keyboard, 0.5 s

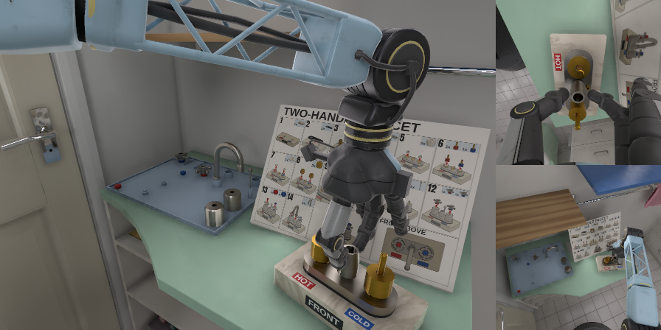R 158 314 386, 1 100 1, 77 -1 64, 34, tips 0 -29 176, 30 104 173, 0 28 178, -30 108 170. Camera 1250, 0 40 92, 100 1 0

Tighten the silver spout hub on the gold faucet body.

> q43 x10 thumb 0 5 0 index 0 11 -9 middle 0 -5 0 ring 0 10 -8
